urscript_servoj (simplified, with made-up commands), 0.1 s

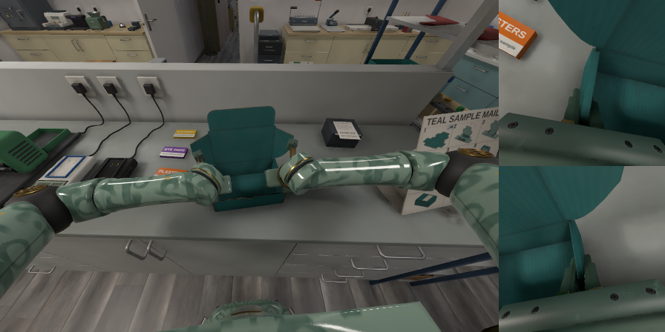R joints 78 40 -93 123 63 -97 115, 485 -129 37, 57 4 -82, 7 -100 0, 9. L joints 70 28 -87 117 69 -114 128, 472 80 20, 53 3 -85, 6 -100 0, 9. Torso joints 311. Base. Head -5 49. Camera 153 -7 484, 66 -5 -75, -8 -100 0
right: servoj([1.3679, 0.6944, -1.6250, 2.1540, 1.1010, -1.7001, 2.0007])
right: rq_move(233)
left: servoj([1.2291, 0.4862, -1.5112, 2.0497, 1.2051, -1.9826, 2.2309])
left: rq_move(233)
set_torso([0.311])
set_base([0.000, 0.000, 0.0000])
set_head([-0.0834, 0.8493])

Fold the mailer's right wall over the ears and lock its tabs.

right: servoj([1.3702, 0.6997, -1.6239, 2.1542, 1.1092, -1.6965, 1.9909])
right: rq_move(255)
left: servoj([1.2179, 0.4831, -1.5184, 2.0429, 1.1761, -1.9645, 2.2259])
left: rq_move(237)
set_base([0.000, 0.000, 0.0007])
set_head([-0.0808, 0.8491])
